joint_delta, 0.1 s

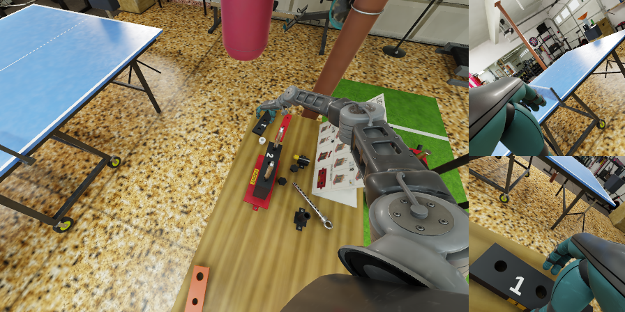R joints 53 62 -81 41 135 -37 -63, 554 -638 28, 0 0 -100, 97 23 0, 61, tips 15 11 125, 24 86 125, 7 87 125, -10 40 66. L joints -10 76 18 137 44 -61 48, 498 341 366, 39 -1 -92, -92 0 -39, 96, tips 15 12 123, 21 -106 124, 4 -106 125, -13 -107 122. Torso joints 376. Base. Head -45 60. Camera 207 -47 763, 35 -35 -87, -71 -71 0

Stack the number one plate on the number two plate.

R487477509464516497474507t500494499i500502499m500501500r500500501 L500500500500499500500500 E500500
